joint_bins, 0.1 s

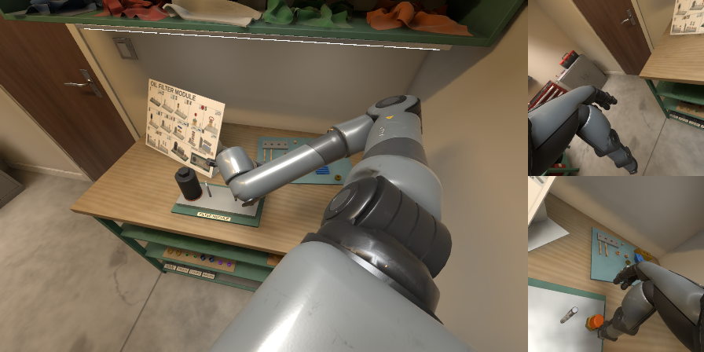R joints 23 87 -52 139 43 -102 144, 407 -357 103, 0 0 -100, 16 -99 0, 80, tips 17 -2 124, 28 95 125, 6 95 124, -13 41 67. L joints 20 47 -7 128 39 -97 36, 543 273 254, 0 0 -100, -100 0 0, 96, tips 17 13 122, 29 -106 123, 6 -107 125, -18 -107 121. Torso joints 730. Base. Head -48 48. Camera 103 -58 624, 45 -50 -74, -74 -67 0

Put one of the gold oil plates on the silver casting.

118 148 131 127 127 152 120 212 128 128 128 128 128 128 128 128 128 128 128 128 128 128 128 128 128 128 128 255 128 128 128 128 128 128 128 128 128 128 128 128 128 128 128 128 128 128
